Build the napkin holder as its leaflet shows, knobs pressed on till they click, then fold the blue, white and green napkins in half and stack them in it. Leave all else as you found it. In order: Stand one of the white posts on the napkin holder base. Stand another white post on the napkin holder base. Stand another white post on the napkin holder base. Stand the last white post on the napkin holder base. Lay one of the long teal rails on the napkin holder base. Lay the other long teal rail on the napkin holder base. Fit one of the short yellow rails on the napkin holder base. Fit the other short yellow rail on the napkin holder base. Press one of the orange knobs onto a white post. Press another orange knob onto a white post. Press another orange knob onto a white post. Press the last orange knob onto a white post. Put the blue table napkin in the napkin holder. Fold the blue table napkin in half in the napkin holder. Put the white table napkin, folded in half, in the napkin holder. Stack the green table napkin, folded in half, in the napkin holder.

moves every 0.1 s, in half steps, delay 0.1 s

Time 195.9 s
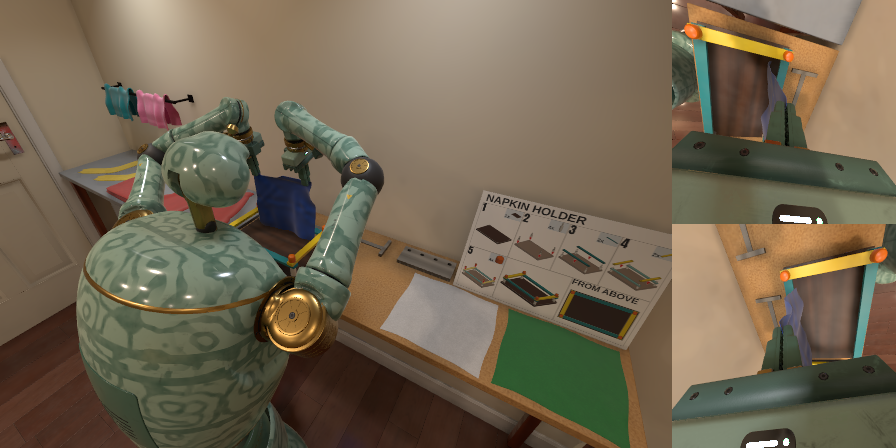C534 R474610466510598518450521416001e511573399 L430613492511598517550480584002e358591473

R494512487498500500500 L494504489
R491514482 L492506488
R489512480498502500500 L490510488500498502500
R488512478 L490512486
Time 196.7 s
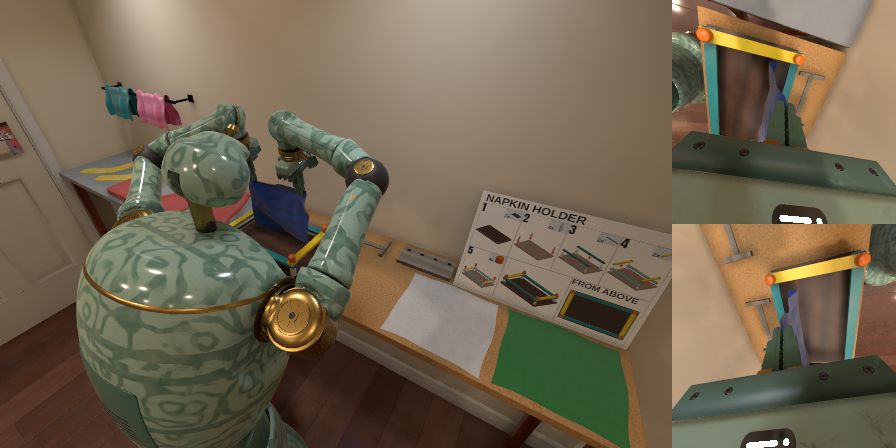C534 R470615459510598517450519415001e513573398 L427617487510598516550481585002e354592472

R491518482496500501500 L489518484499500504500
R491518482 L489518482497500504500
R491518482 L489518482
R491518482498500500500 L489518484
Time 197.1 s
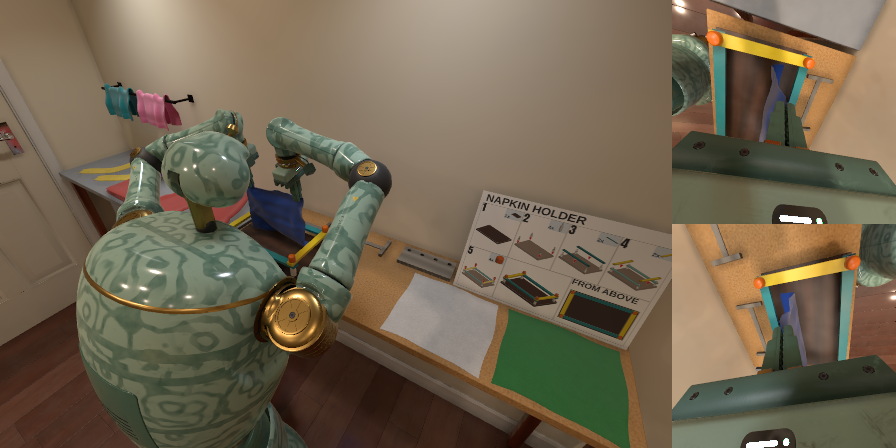C534 R468619456508599515450517415001e515574398 L425621483509598515550482585002e352593471

R491518482 L489518484498498502500
R491518482498500502500 L489518484
R493516483 L489518484498500502500
R493516483498500502500 L489518484
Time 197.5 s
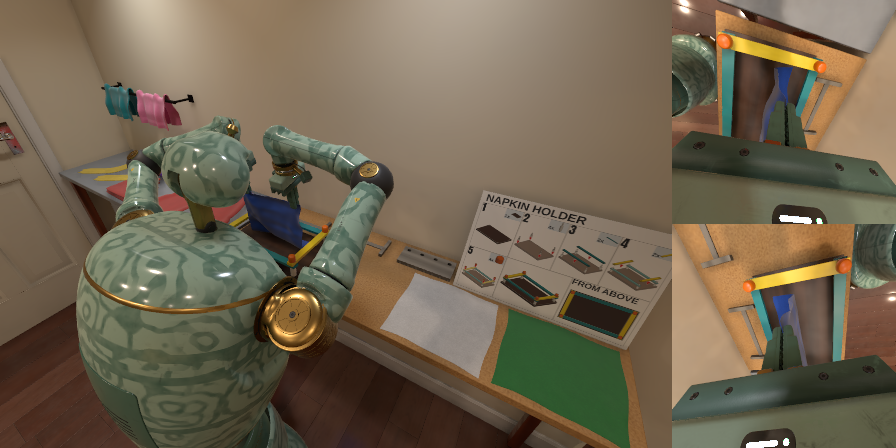C534 R465623452508599514450516415001e516575398 L423625480509599514550484585002e349595471

R492514485 L490516484500500502500
R496510489498500500500 L493510491
L496504497500500502500
R500500498 L498500500
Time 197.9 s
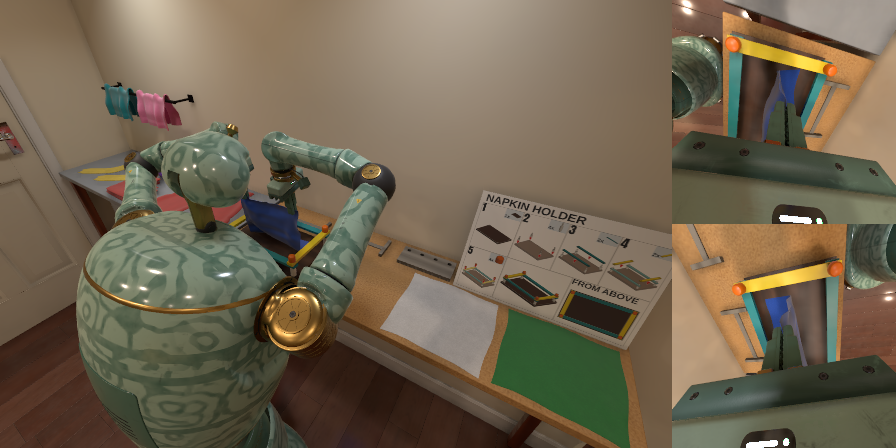C534 R464626449507599513450515415001e517575398 L421628477508599513550485585002e347597470

hold
hold
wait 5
R499502494498502500500 L497504495500500502500
R495508491 L495510491
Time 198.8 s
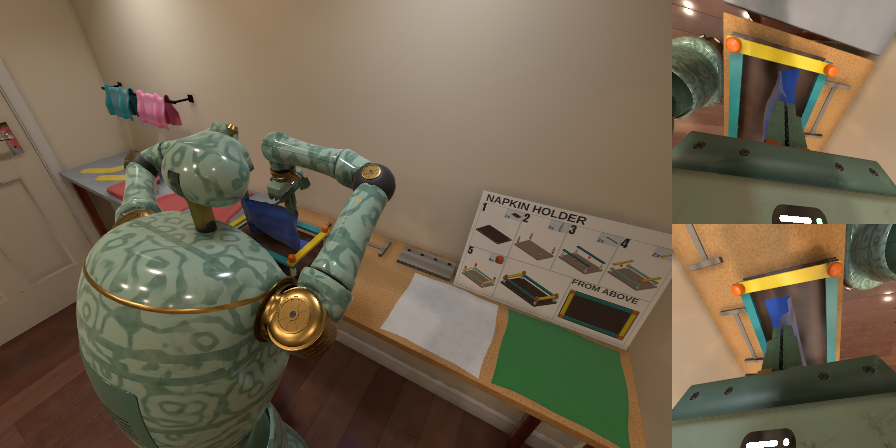C534 R464626449507599513450515415001e517575398 L421628477508599513550485585002e347597470

R492512487498500500500e503512505 L492514488498500502500
R491516482498500502500e507516505 L488518486
R491518482498500502500e506508501 L489520484498500502500
R491518482496500501500 L489520482497500504500
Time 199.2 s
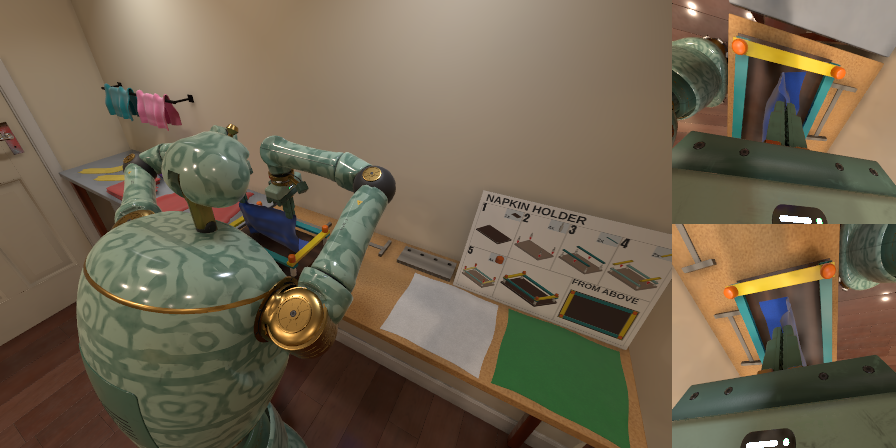C534 R462629447506599511449513415001e518577399 L420631475507599511550487585002e346598470

R493520483 L489522484
R492520485496500501500 L490520486498498502500
R491518482 L490520484497500504500
R491520482498500502500 L489522484497500504500
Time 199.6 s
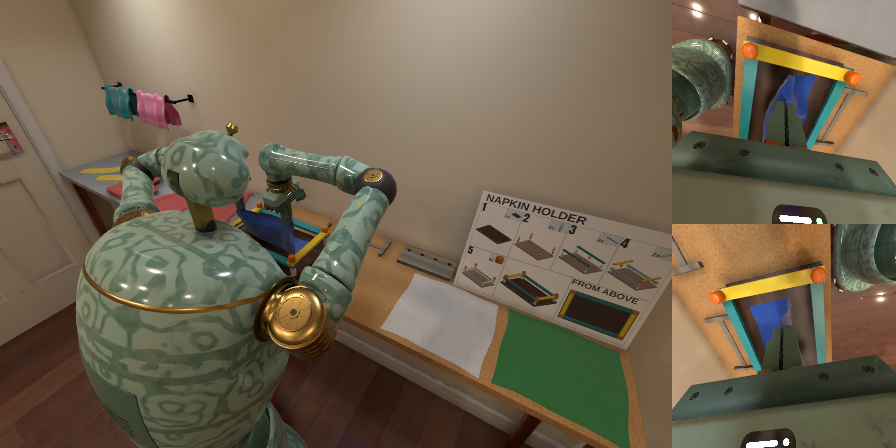C534 R460633443505599509449510414001e518579399 L418635471506599509550489586002e344600469

R492520485496500501500 L490522484495500503500
R492520485496500501500 L490522486
R492522485496500501500 L490522486498500502500
R492520485496500501500 L490520484497500504500
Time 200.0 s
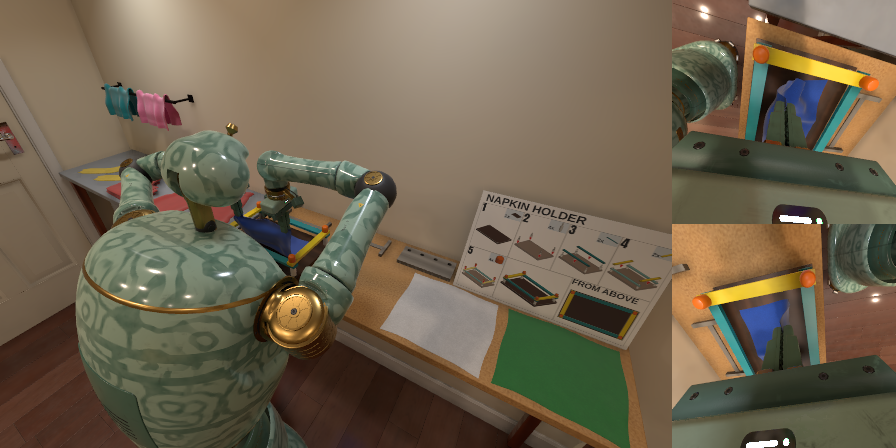C534 R458638440504600507449508414001e519581400 L416640468504600507550492586002e342602468

R494516489 L492518488497500504500
R497512491498500502500 L493514493
R499508494
L498502498
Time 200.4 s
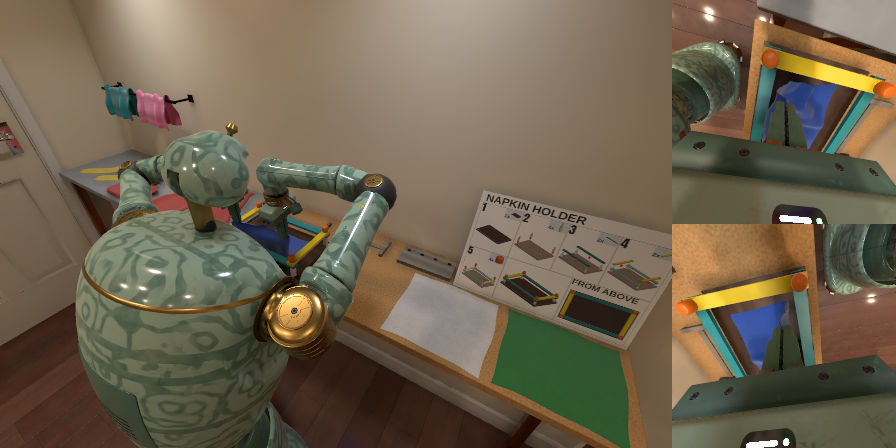C534 R457642438503600505449505414001e519583400 L414644466503600505550494586002e341603468

hold
R500498498
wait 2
R500498500 L498496500
R500496500 L498490500
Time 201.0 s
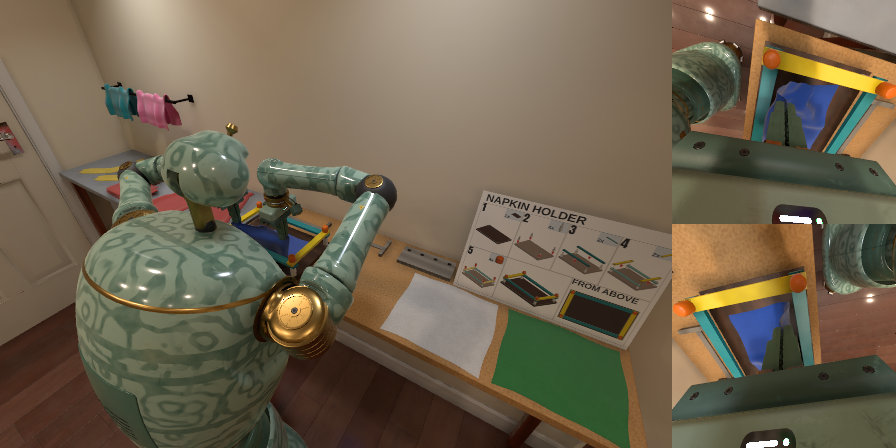C534 R457642438502600504449505414001e519583401 L414644465503600505550494586002e341603468

R502492500 L500484502
R502490502 L500482502
R501490504 L500482502
R501492504 L500480502
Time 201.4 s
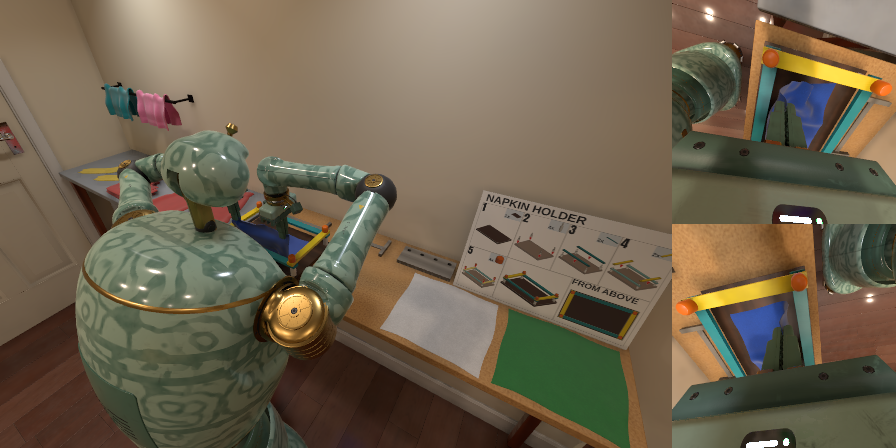C534 R457641438502600504449505414001e519583400 L414642466503600505551494586002e341602468

R502492502 L500480502
R502490502 L500480502
R502490502 L500480502
R502492502 L499480504
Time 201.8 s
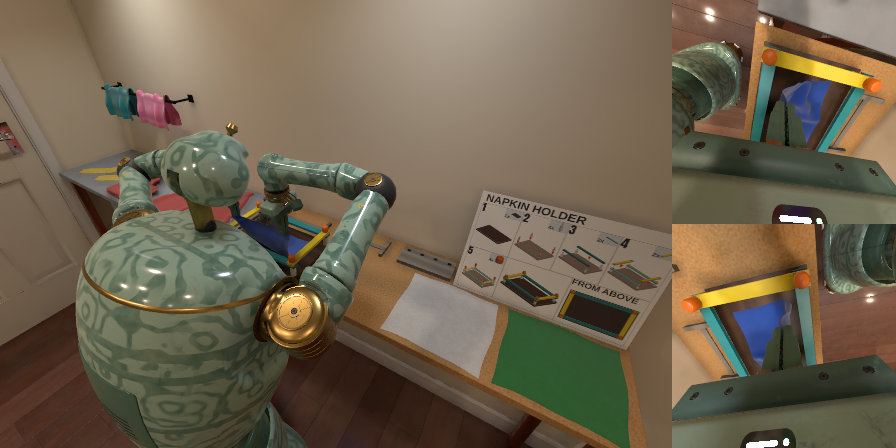C534 R458639439502600504449505414001e518582400 L414637466503600505550494586002e342600468

R502494502 L500484502
R500494502 L500488500
R500496500
L498498500
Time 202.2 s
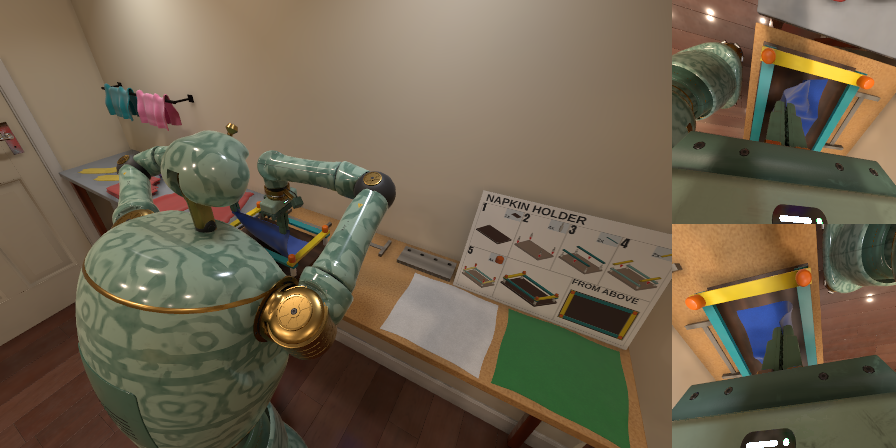C534 R458638440502600504449505414001e518581400 L415633467503600505550494586002e343598468

hold
hold
R502494502 L500494502
R503490505 L501490504
R505486507502500498500 L503486507
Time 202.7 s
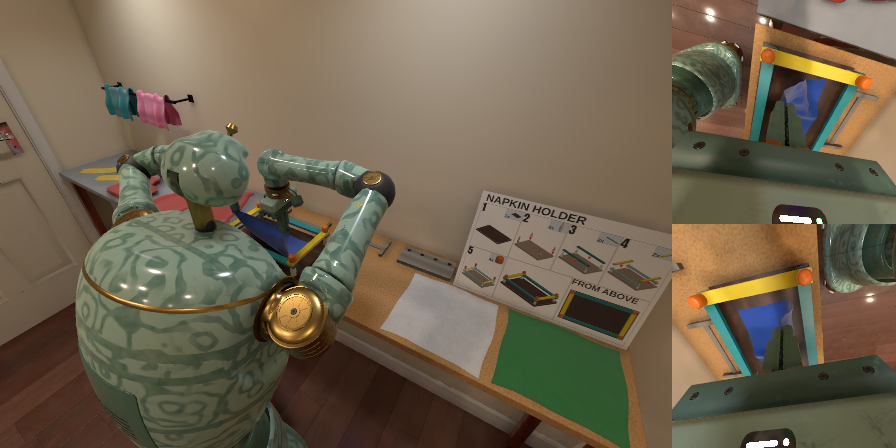C534 R458637441502600504449505414001e518581400 L415632467503600505550494586002e343598468

R507482509 L505482509502500498500
R506480511 L505480509
R506480511502500498500 L505480509502500498500
R508480512 L504482511
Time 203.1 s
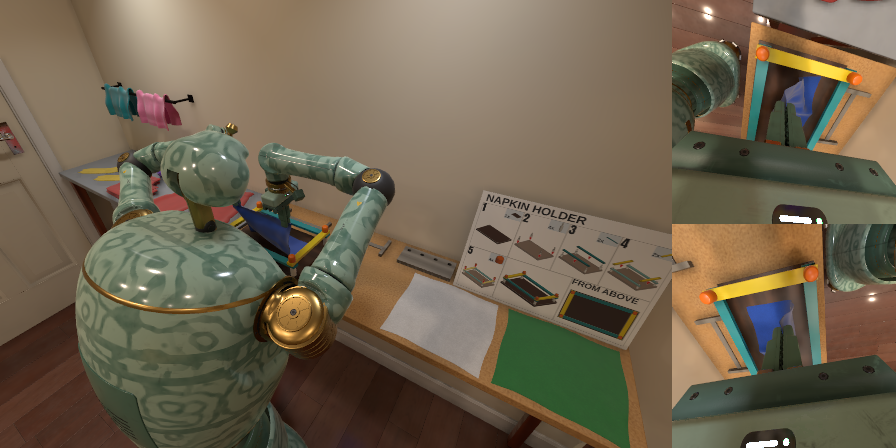C534 R459633443503600506449506414001e517579400 L416629469504600506550493586002e344596468

R507480509502500498500 L505482509504500501500
R505484507 L503484507
R503488505 L501488504
R502494502 L499494504
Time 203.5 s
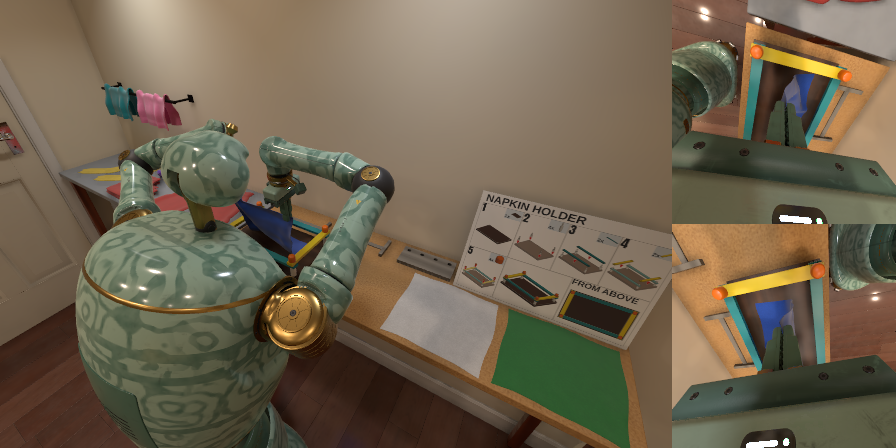C534 R460629445504600507449508414001e517577399 L417625471504600507550492586002e345594468

hold
hold
hold
R504492503500500498500 L504494503500500498500
R507486507 L507490509503500496500
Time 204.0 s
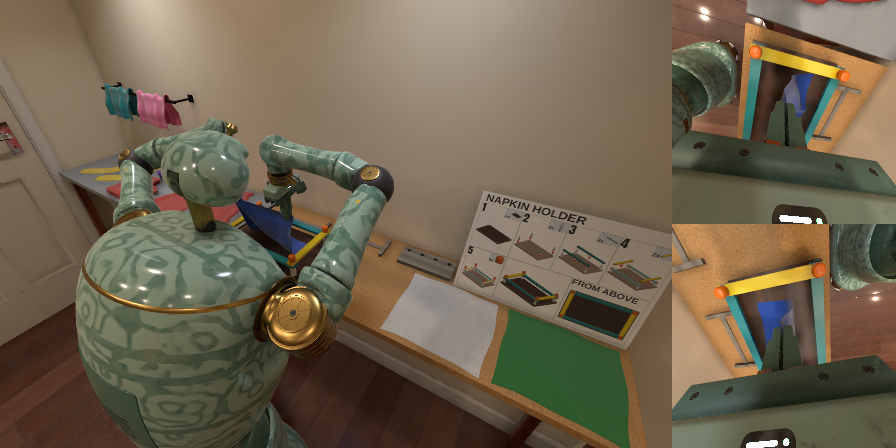C534 R461629446504600507449508414001e517577399 L417625472504600507550492586002e345594468

R510480512503500496500 L510484516503500496500
R512474514 L513480520503500496500
R513470516503500496500 L514480523503500494500
R513472518505500497500 L514480523503500494500
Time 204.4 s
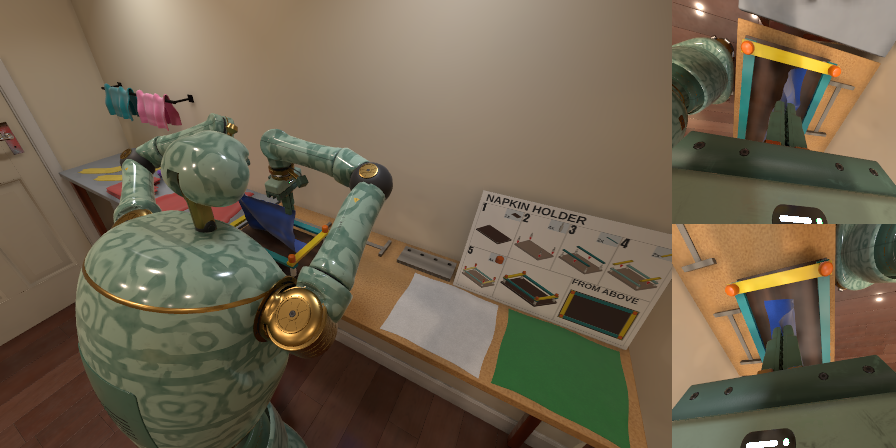C534 R463625449506599508450510414001e515575398 L419622475507599508550489586002e347593469

R513472518505500497500 L512478522503500494500
R515472519503500494500 L514478523
R515472519503500494500 L514478523503498496500
R515472519505500497500 L514478523503498494500
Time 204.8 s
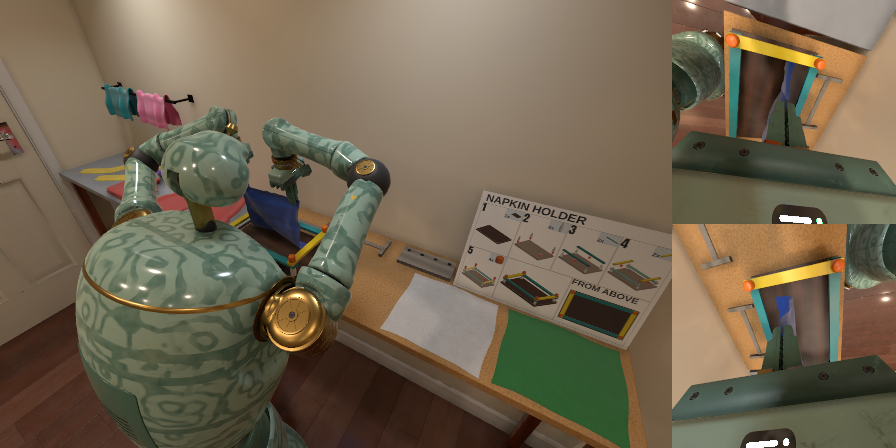C534 R466619453508599511450514415001e514572398 L423618480511599509550486586002e350592470

R515470519505500497500 L515474521505500495500
R515468517503500494500 L513474520505500495500
R513470518503500494500 L512476522503500494500
R513472520 L512478522503500494500
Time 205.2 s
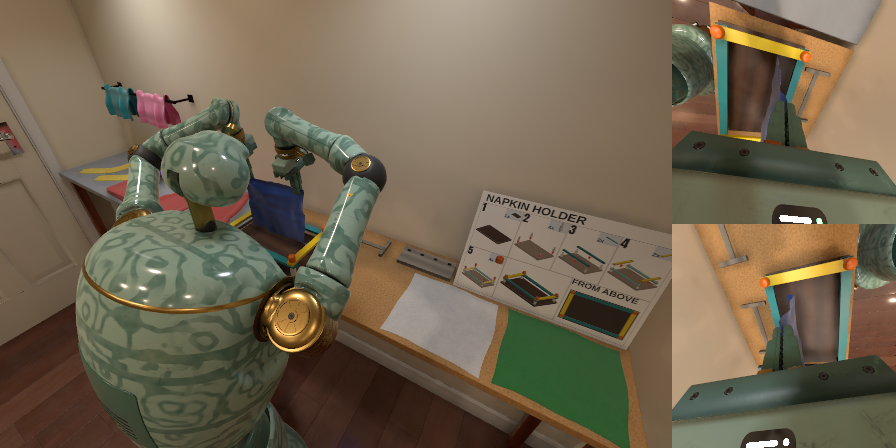C534 R469612458511598514450517415001e511570398 L426612485515598512549483586002e352590471

R516480523503500496500 L514484525
R516488523503500496500 L516492525503500496500
R515494519 L513498520
R511496516502500498500 L508498515
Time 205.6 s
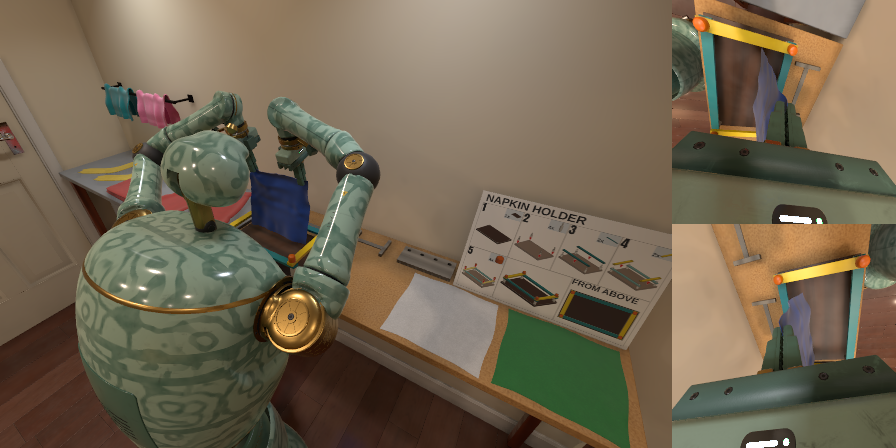C534 R472608463513598515451519415001e508569399 L429609491518598513548480585002e356590472

R507498507
hold
R500500498 L498500500
hold
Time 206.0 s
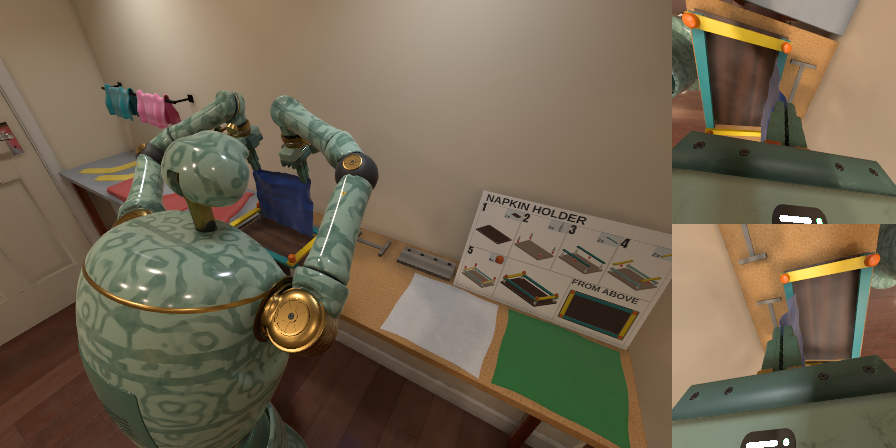C534 R474608465513598516451520415001e508570399 L431609493518597513548480585002e357590472

hold
hold
hold
hold
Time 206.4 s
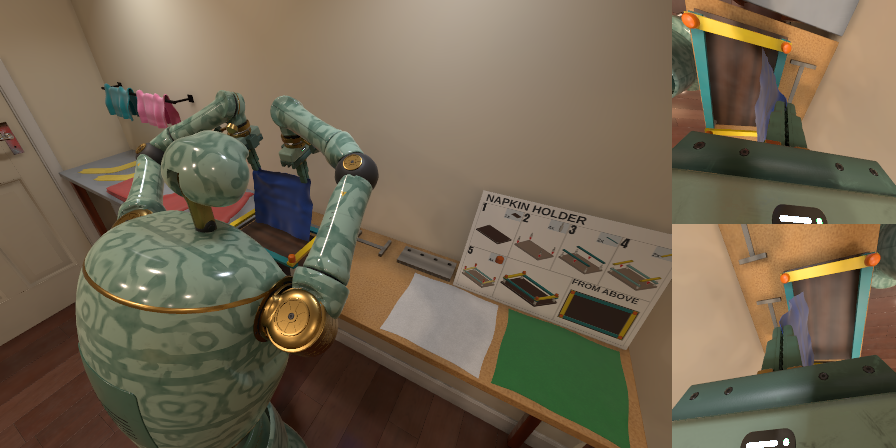C534 R474608465513598516451520415001e508570399 L431609493519597513548480585002e357590472

hold
hold
hold
hold
